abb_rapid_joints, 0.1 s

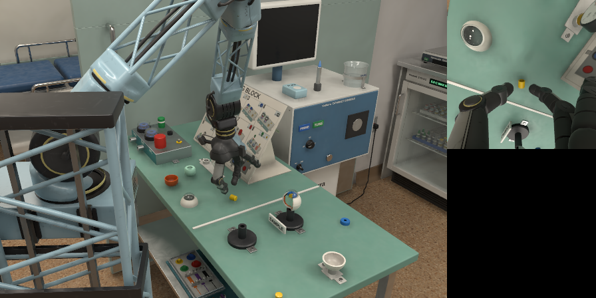R joints 77 44 38 128 107 -27 -121, 429 -367 64, 5 -8 -100, 78 -62 9, 30, tips 0 -28 176, 30 121 160, 0 25 179, -30 124 157. Torso joints 618. Base. Camera -779 -287 790, 89 -4 -45, -5 -100 0
MoveAbsJ [76.7,44.0,37.8,128.2,107.2,-27.1,-120.9], vmax, fine, tool0;
g_MoveTo 30.5;
Set_thumb [0.0,-28.4,175.6];
Set_index [30.3,121.3,160.0];
Set_middle [0.0,25.4,178.7];
Set_ring [-30.3,124.5,157.0];
Set_torso [617.7];
Set_base [0.0,0.0,0.0];

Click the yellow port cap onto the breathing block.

MoveAbsJ [87.0,48.7,44.9,126.4,116.1,-27.1,-135.3], vmax, fine, tool0;
Set_thumb [0.0,-28.6,175.3];
Set_index [30.3,125.7,155.7];
Set_middle [0.0,25.5,178.6];
Set_ring [-30.3,124.5,156.9];
